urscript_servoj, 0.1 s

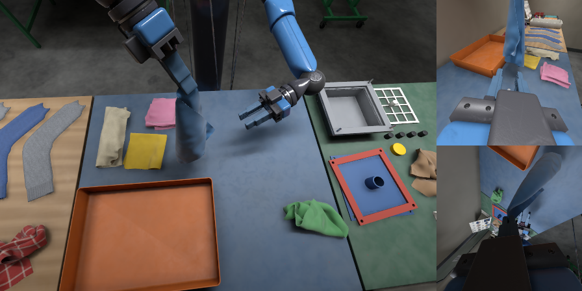R joints -12 12 128 28 -111 77, 487 -33 401, 32 51 -80, -64 -51 -57, 2. L joints 20 -11 92 76 -80 -108, 439 122 196, 45 -85 -26, -89 -42 -18, 29. Torso joints 840. Base. Camera 738 10 704, -39 5 -92, 0 100 6
servoj([-0.2032, 0.2158, 2.2384, 0.4810, -1.9385, 1.3388]) # right
rq_move(250) # right
servoj([0.3562, -0.1894, 1.6017, 1.3281, -1.4042, -1.8797]) # left
rq_move(175) # left
set_torso([0.840])
set_base([0.000, 0.000, 0.0000])

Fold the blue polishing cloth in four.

servoj([-0.2028, 0.2151, 2.2389, 0.4814, -1.9378, 1.3397]) # right
rq_move(254) # right
servoj([0.3176, -0.1903, 1.5704, 1.3790, -1.3598, -2.0030]) # left
